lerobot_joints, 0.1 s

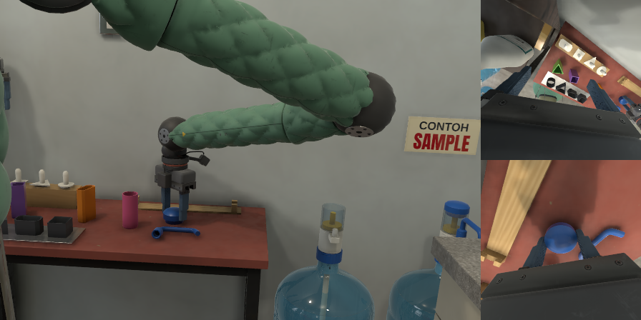R joints 6 71 -33 117 -119 77 -83, 533 -483 806, -1 0 -100, -87 -50 0, 57. L joints 86 28 -92 102 85 -87 75, 740 -14 1058, 0 0 -100, 0 -100 0, 110. Torso joints 788. Camera -591 -287 1238, 92 -30 -24, -30 -95 5
{"right_j1.pos": 6.1, "right_j2.pos": 71.1, "right_j3.pos": -32.6, "right_j4.pos": 117.4, "right_j5.pos": -119.3, "right_j6.pos": 77.0, "right_j7.pos": -82.7, "right_grip.pos": 52, "left_j1.pos": 85.6, "left_j2.pos": 27.7, "left_j3.pos": -91.6, "left_j4.pos": 102.5, "left_j5.pos": 85.1, "left_j6.pos": -87.1, "left_j7.pos": 75.0, "left_grip.pos": 100, "t1.pos": 788.5}

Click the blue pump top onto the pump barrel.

{"right_j1.pos": 6.4, "right_j2.pos": 71.8, "right_j3.pos": -32.2, "right_j4.pos": 118.1, "right_j5.pos": -118.6, "right_j6.pos": 77.5, "right_j7.pos": -82.4, "right_grip.pos": 43, "left_j1.pos": 85.6, "left_j2.pos": 27.7, "left_j3.pos": -91.6, "left_j4.pos": 102.5, "left_j5.pos": 85.1, "left_j6.pos": -87.1, "left_j7.pos": 75.0, "left_grip.pos": 100, "t1.pos": 788.6}
